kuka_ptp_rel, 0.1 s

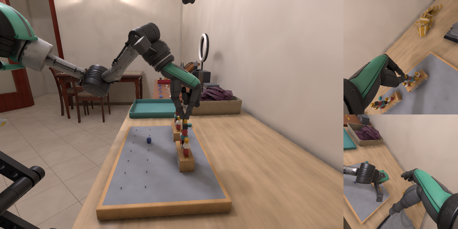R joints 109 19 -60 79 -105 93 -153, 550 4 427, 0 0 -100, 86 52 0, 96, tips 15 -12 123, 21 106 124, 4 106 125, -13 107 122, -28 104 102. L joints 63 23 -43 94 31 -88 37, 609 89 169, 2 0 -100, -100 9 -2, 0, tips 14 -39 124, 17 -50 125, 6 -43 69, -10 -41 61, -22 -40 56. Torso joints 228. Camera 576 -359 319, -1 95 -32, 100 1 1

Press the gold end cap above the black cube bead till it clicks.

R: PTP_REL {A1 0.01, A2 0.16, A3 0.07, A4 0.41, A5 0.04, A6 0.10, A7 0.22}
L: PTP_REL {A1 0.62, A2 -0.15, A3 0.26, A4 0.27, A5 0.26, A6 -0.88, A7 -0.02}
L: GRIP(0.6)
L: SET_thumb({thumb_x -0.7, thumb_y 13.0, thumb_z 1.9})
L: SET_index({index_x -1.7, index_y -14.1, index_z 2.5})
L: SET_middle({middle_x 0.0, middle_y 0.0, middle_z 2.1})
L: SET_ring({ring_x 0.0, ring_y 0.1, ring_z 1.3})
L: SET_little({little_x 0.3, little_y 0.0, little_z 1.6})
